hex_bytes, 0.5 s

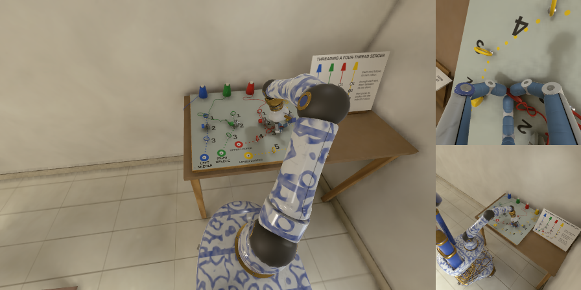R 334 579 577, 46 89 1, -89 46 -1, 10, tips 0 -12 132, 11 6 132, -12 7 132. Base. Head -6 51. Camera 1366, 0 78 62, 100 0 0

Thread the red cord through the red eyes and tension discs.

7FB80E827800800800F0D800800800800800800800800800800800800800800
